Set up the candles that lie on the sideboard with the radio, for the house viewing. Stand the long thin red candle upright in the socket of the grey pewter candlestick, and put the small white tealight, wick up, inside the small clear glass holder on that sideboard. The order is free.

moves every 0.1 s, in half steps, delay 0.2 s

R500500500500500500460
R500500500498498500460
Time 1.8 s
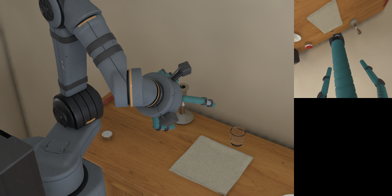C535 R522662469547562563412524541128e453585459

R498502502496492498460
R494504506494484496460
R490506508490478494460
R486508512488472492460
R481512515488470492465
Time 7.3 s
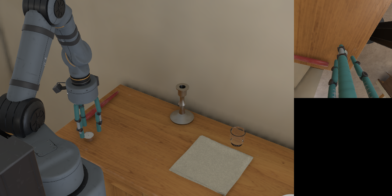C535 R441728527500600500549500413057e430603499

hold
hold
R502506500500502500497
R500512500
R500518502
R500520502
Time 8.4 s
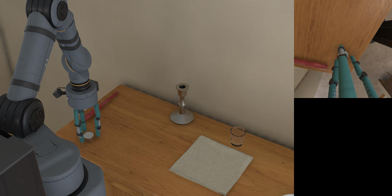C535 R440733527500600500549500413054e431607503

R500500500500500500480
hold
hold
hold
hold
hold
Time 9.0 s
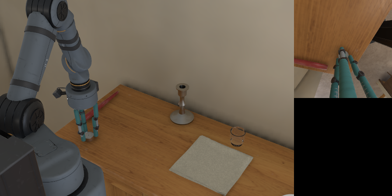C535 R440733527500600500549500413037e431607503

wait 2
R502490500
R508480498500498500500
R526464497500494500500
R544450498500490500500
R568446496500486500500e531476469
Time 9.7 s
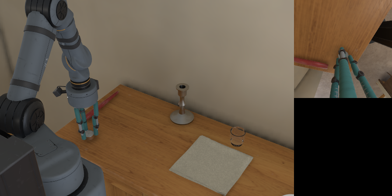C535 R441731527500600500549500413037e431605502

R586450493498482500500
R596460493498482500500
R602468494500480500500
R604474494500480500500
R604478494500482500500
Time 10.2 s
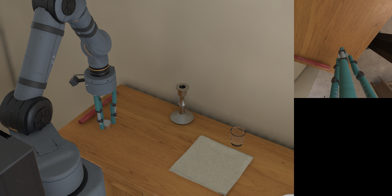C535 R460718526500600500561500420037e441598494

R606482494498482500500
R608486492498484500500
R606488492500484500500
R606490492502484498500
R606492494502484498500
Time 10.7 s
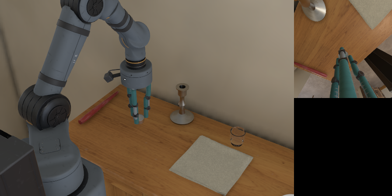C535 R489712524499600499573500432037e459598493

R606494494500484500500
R606496494500484500500
R608496492500484498500
R606496492502484498500
R608498494502484500500
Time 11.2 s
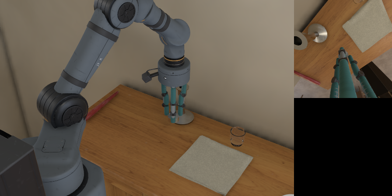C535 R518710521499600500583500444037e479603493

R608502494500482500500
R608504492500480498500
R606506494502480498500
R602508494502478498500
R592512493502474498500
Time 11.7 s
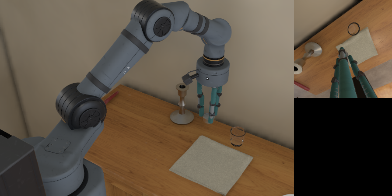C535 R548710519499600499591500459037e502613491

R578512495502472498500
R550510498502478498500
R526508501502484498500
hold
hold
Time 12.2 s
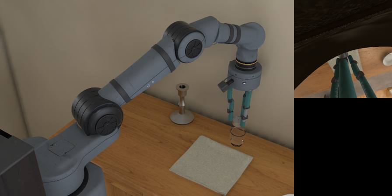C535 R570713517499600499598501481037e520627488

hold
hold
R498508500
R496518498
R494528496
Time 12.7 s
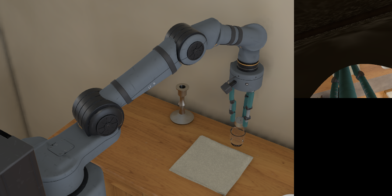C535 R571713517500600500599500484037e521627488

R494534496
R496534498e498516506
R498528498e496514504
R498518500
R500508500
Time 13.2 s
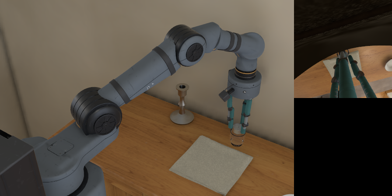C535 R570721516500600500599500484037e520630489

hold
hold
hold
R500500500500500500507
hold
hold
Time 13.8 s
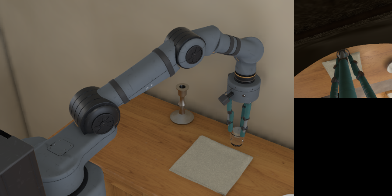C535 R570723516500600500599500484037e520631489

hold
hold
hold
hold
R498490500500500500512
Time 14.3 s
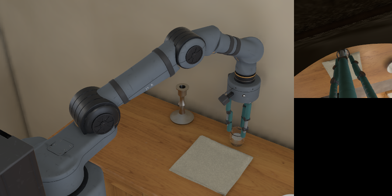C535 R570723516500600500599500484044e520631489

R496478502
R488458506500496500500
R476440509500490500500
R457428517500482500500
R441428520500476502500
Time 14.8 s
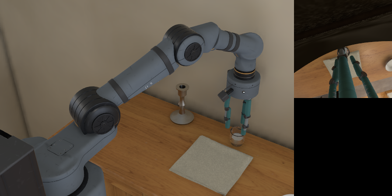C535 R569718517500600500599500485056e519628489

R429436526500472502500
R421448529500468500500
R413458533498466500500
R411464535498468502500
R409472535498468502500
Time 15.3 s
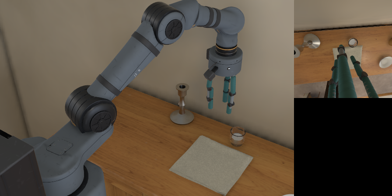C535 R552701523501600501600499508056e504612490

R407480535500470502500
R405484537500470502500
R405488537498470502500
R405492537498472502500e435486518
R405496537500472500500
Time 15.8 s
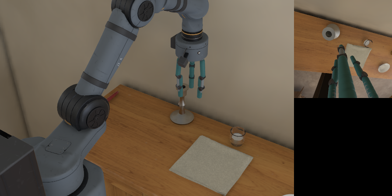C535 R527693533500600501593499538056e486602493

R403500537500472500500
R403504537500474502500
R407508535500474502500
R407512537500472500500
R405516537500472500500
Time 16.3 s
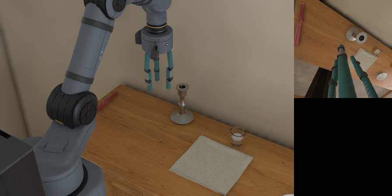C535 R501693543500600501580500561056e469598497

R405520537500470500500
R407524535500470502500
R411528535500470502500
R411536535500470500500
R413542533500468500500
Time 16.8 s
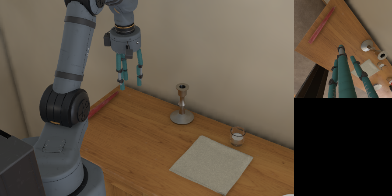C535 R475697553500600500560500580056e456598503

R421548531502466500500
R429554528502466500500
R439562524502466502500
R449564520502466502500
R465566515502468500500
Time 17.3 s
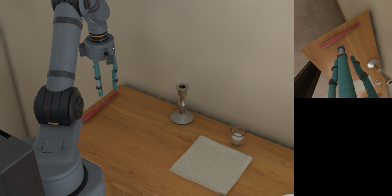C535 R453710562501600500533500595056e445605513

R478562509502470500500
R488546504500478500500
R496526502500488502500
R500512500
hold
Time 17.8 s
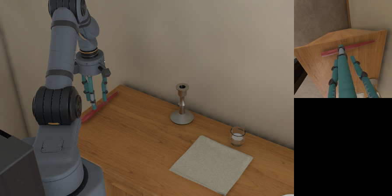C535 R444726565500600500505500600056e440614521

hold
hold
R500502502500500500489
R502506502500502498500
R502508500
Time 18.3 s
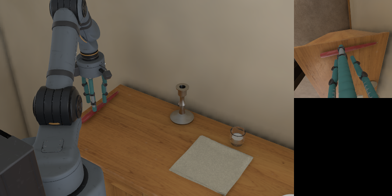C535 R444728565499600500503500600056e441614522

R502510500500504500500
R504510500
R504510502
R502510502
R500510500
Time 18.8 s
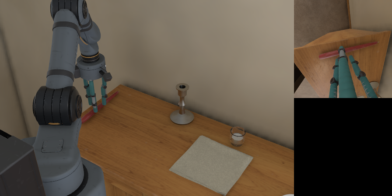C535 R444730566500600500505500600045e441616523

R500510500
R500510500
R498510500
R498510500
R500510500
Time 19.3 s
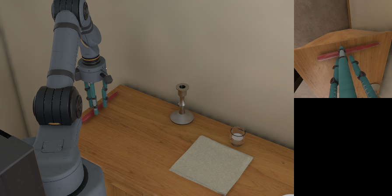C535 R444733566500600500505500600045e441618524

R500510500
R500510500
R500510500
R500508500
R500506500
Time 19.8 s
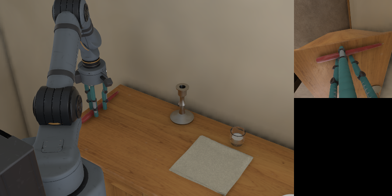C535 R444736566500600500505500600045e441619525

R500506500
R500500500
hold
hold
hold
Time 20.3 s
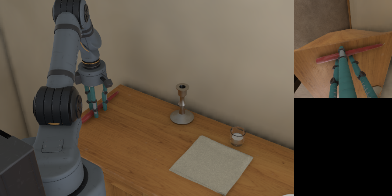C535 R444736566500600500505500600045e441620525

hold
hold
R500500500500502500469
R500498500
hold
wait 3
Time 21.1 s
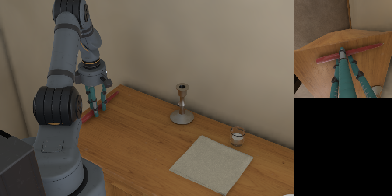C535 R444736566500600500506500600032e441620525

hold
hold
R500486500
R500470500
R500444500
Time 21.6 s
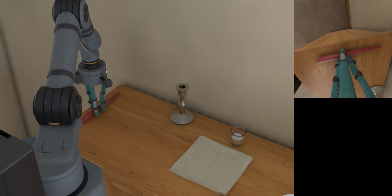C535 R444736566500600500506500600028e441620525

R500424500
R500412498
R500408498
R500408500
R500408502
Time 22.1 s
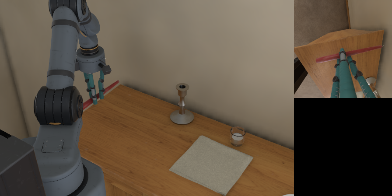C535 R444720566500600501506499600027e441610518

R500412500
R500420500
R500440500
R500460500
R500482502
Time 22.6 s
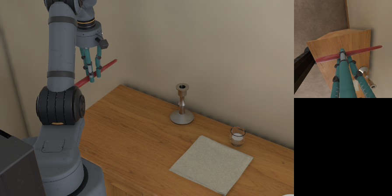C535 R444696566500600501506499600027e441602510

hold
hold
R500500500
B500499501
B500495508
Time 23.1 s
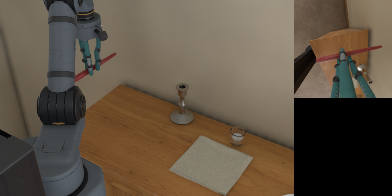C535 R444690566500600500506500600027e441601509

B500486521
B500475536
B499466549
B497459559
B495453567
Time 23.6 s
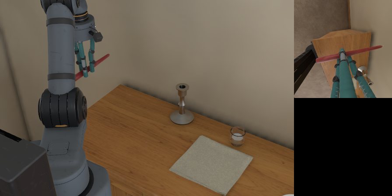C535 R438690562500600500498500600027e440601506

B493451572
R502498500502500500500 B490451572
B487454568
B486459563
B487466553
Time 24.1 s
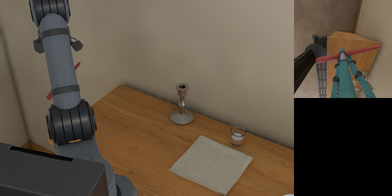C535 R420690542500600501473499596027e436601490

R500502502 B489474542
B492484527
B496493513
hold
R500502502498500500500
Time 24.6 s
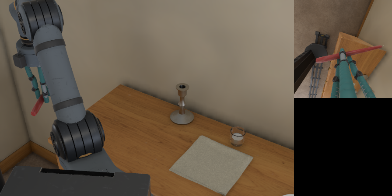C535 R409690525500600501457499590027e434601473

hold
hold
hold
hold
R508488502502502498500
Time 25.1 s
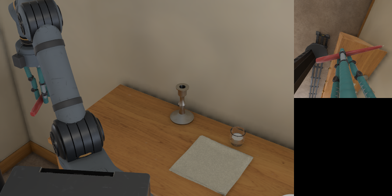C535 R409690525500600500457500591027e434601474

R520476507506504494500
R540464511514508490500
R556458514519512485500
R567458516523516481500
R575464521525516479500
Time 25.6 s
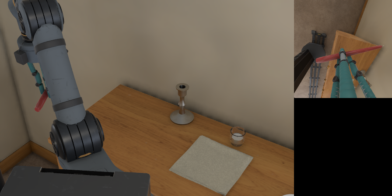C535 R415685527505600508461495592027e435598470

R579470523525516479500
R583472523525516479500
R589472523525518479500
R595472525525518479500
R599474525525516479500
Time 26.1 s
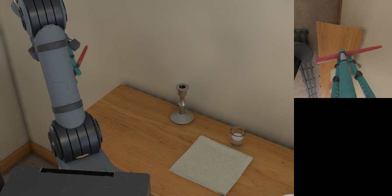C535 R437676532526593528473479594027e440592460

R603476526527516479500
R603478526527518479500
R605480528527518479500
R605484528525518479500
R605486526525516479500
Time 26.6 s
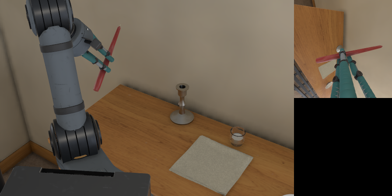C535 R464669539548577542483461590027e445589456

R603488526525516479500
R601492524527518479500
R599496523527518479500
R593500523527516479500
R587504519525516479500
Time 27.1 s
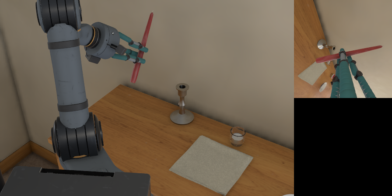C535 R492666545568555549488443581027e449591461

R581506517525518479500e510538562
R573512517527518479500
R563516516527516479500
R558522514527516479500
R548526510525516481500
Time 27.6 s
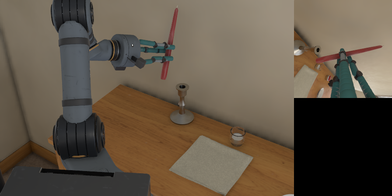C535 R514667550584529547487428568027e453599476

R534530505525516481500
R522530503523514483500
R510524502516510487500
R504516500510506490500
R502508498
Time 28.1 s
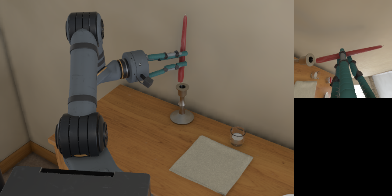C535 R524675552593504537482417553027e455619495

hold
hold
hold
R500504500
R502508500
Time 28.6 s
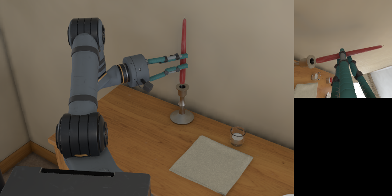C535 R524676552593500536481416550027e455624499

R502510500502500500500
R502510500
R502510500
R500510500
R500510500
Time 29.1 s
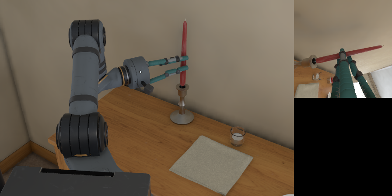C535 R525679552593500536481415550027e455626499

R500510500
R500510500
R500510500
R500510500
R500510500
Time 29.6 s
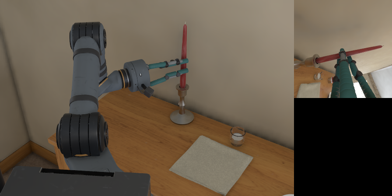C535 R525681552593500536481415550027e456628501

R500510500
R500510500
R500510500
R500510500
R500510500
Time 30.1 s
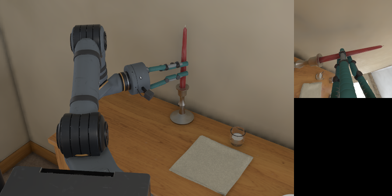C535 R525684552593500536481415550027e456631502

R500510500
R502510500
R502510500
R500510500
R500512500
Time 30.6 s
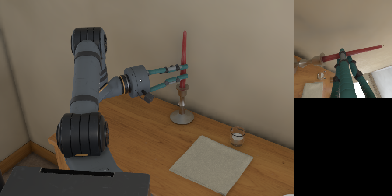C535 R525687552593500536481415550027e456633503

R502512500
R502512500
R502514500
R502514500
R502500502498500502500
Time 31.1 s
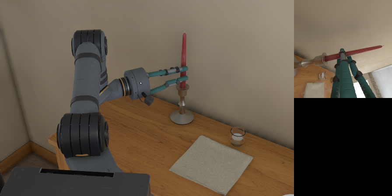C535 R525689552593498536480415549027e456635503

hold
hold
hold
hold
hold
